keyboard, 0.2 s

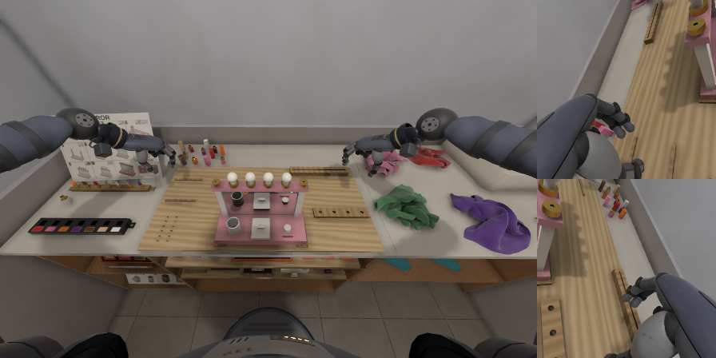R 299 419 430, -1 100 0, -74 -1 67, 70, tips 15 4 124, 23 89 125, 6 89 125, -10 40 66, -21 39 60. L -357 420 434, 0 100 1, -77 0 -64, 35, tips 16 -22 124, 23 -72 125, 6 -72 125, -10 -40 66, -21 -39 59. Base. Head 0 48. Camera 1454, 0 74 67, 100 0 0

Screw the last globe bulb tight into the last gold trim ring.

R> d4 f2 w1 q1 L> x1
